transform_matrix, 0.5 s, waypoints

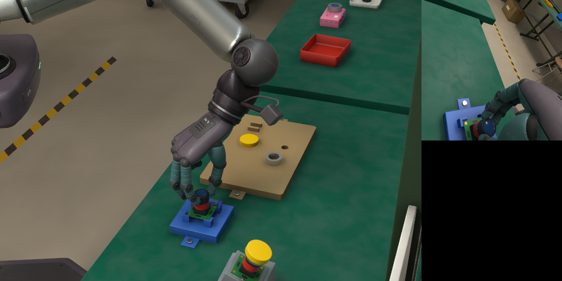R 480 -301 866, 1 -1 -100, -91 -41 0, 17, tips 15 29 124, 24 61 126, 7 62 125, -10 43 56, -22 42 51. Camera 472 -1248 1577, 2 84 -54, 100 -5 -3
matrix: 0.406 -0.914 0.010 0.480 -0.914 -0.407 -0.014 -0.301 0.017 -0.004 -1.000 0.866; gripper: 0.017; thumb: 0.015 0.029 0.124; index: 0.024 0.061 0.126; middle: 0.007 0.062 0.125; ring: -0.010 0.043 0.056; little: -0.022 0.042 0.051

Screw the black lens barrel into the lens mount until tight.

matrix: -0.518 -0.855 0.003 0.479 -0.855 0.518 0.002 -0.300 -0.003 -0.002 -1.000 0.863; gripper: 0.002; thumb: 0.017 0.046 0.119; index: 0.022 0.051 0.122; middle: 0.006 0.054 0.122; ring: -0.011 0.042 0.056
